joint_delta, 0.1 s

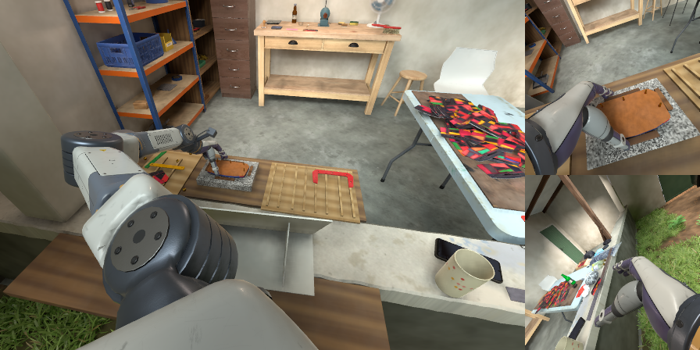R joints -8 33 24 139 -141 57 -92, 496 -313 312, 69 66 -30, 69 -72 -1, 96, tips 15 -12 123, 21 106 124, 4 106 125, -13 107 122, -28 104 102. L joints 113 112 -135 62 119 -29 -2, 280 803 60, 29 -25 -92, -56 -83 4, 96, tips 15 10 124, 24 -104 125, 7 -104 125, -10 -40 66, -22 -39 60. Torso joints 667. Base. Head 62 41. Camera 89 75 648, 35 67 -66, 89 -46 0

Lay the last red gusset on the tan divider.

R499500500500500500500500 L477501526511491497514489t500487501i500511500m500512500r500500500l501499500 B500500500
